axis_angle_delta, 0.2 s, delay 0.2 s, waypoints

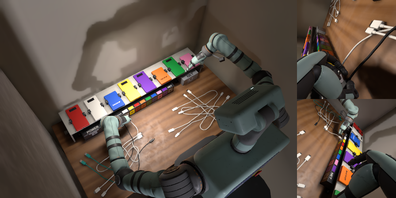R 498 -267 1046, 8 -2 -100, 25 97 0, 61, tips 13 -11 103, 13 89 104, 5 37 62. L 525 181 826, 31 0 -95, 0 100 0, 8, tips 15 -25 91, 15 -54 92, 6 -37 59. Base. Camera -61 446 2074, 44 -32 -84, -56 -83 2

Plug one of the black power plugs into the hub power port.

right rotation: -0.70 0.08 -0.71 0.2; gripper: 6.0; thumb: 0.0 0.0 0.0; index: 0.1 0.0 0.0; middle: 0.0 0.0 0.0
left position: 0.0 0.0 -0.2; gripper: 0.1; thumb: 0.0 -0.5 0.0; index: 0.2 0.8 0.0; middle: 0.0 0.0 0.4
base: 0.1 0.0 0.0
